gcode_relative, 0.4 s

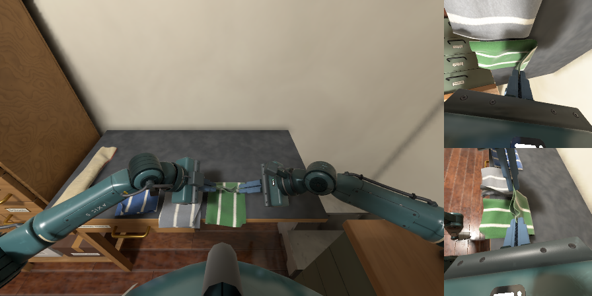R 428 -65 933, 28 75 -60, 90 1 43, 3. L 429 32 940, 33 -61 -72, 91 0 41, 3. Base. Head 0 42. Camera 113 0 1380, 74 0 -67, 0 -100 0

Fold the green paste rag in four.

T1 G91 G1 X-21.4 Y0.7 Z-14.6 A-0.5 B-3.5 C0.0 S4.4
T2 G91 G1 X-20.2 Y1.5 Z-13.6 A0.3 B-2.8 C0.0 S4.4
